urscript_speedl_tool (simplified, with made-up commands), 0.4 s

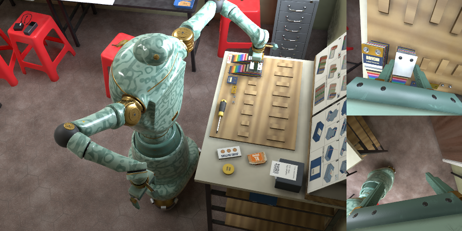R -254 1473 652, 0 100 0, -52 0 -86, 110. L 300 1622 1447, 0 100 0, -25 0 -97, 51. Base. Camera 1701, -8 82 57, 100 9 0

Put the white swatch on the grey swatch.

right: speedl(in_tool([0.000, 0.000, 0.000, 0.00, 0.00, 0.00]), a=5)
right: rq_move(0)
left: speedl(in_tool([-0.001, -0.001, 0.009, 0.00, 0.00, 0.00]), a=5)
left: rq_move(158)
set_base([0.000, 0.000, 0.000])
